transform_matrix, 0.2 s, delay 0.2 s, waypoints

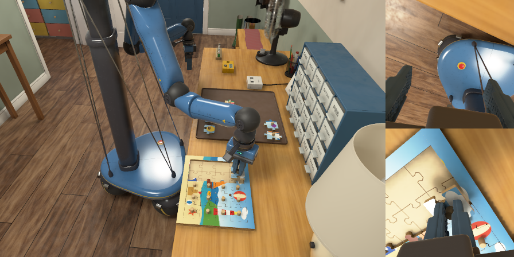R 369 -598 55, 0 0 -100, 81 -59 0, 11. L 290 250 53, 0 0 -100, 0 -100 0, 94. Base. Camera 131 -1174 750, 10 76 -64, 99 -13 0
right matrix: 0.591 0.807 -0.003 0.369 0.807 -0.591 -0.004 -0.598 -0.005 0.000 -1.000 0.055; gripper: 0.011
left matrix: 1.000 0.000 0.002 0.290 0.000 -1.000 -0.002 0.250 0.002 0.002 -1.000 0.053; gripper: 0.094
base: 0.000 0.000 0.000

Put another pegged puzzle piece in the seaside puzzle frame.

right matrix: 0.600 0.800 0.000 0.369 0.800 -0.600 -0.005 -0.598 -0.004 0.003 -1.000 0.037; gripper: 0.000
left matrix: 1.000 0.000 0.000 0.290 0.000 -1.000 0.000 0.251 0.000 0.000 -1.000 0.053
